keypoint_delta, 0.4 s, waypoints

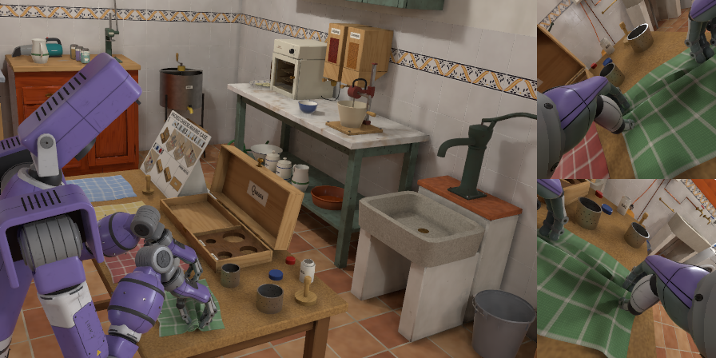R -129 863 1207, -1 100 0, 96 1 30, 22, tips 16 35 122, 21 71 125, 4 72 124, -12 64 122. L -181 861 1379, 0 100 0, -96 0 -28, 25, tips 15 -34 125, 21 -75 126, 4 -72 125, -13 -51 122. Base. Camera 877, 3 35 93, 100 -8 0

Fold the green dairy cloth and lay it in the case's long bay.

R499504500519500505477500492t502522491i499481496m500489498r500502500 L500505500504500501488501496t500493500i500501500m500501500r500504500 B500500500
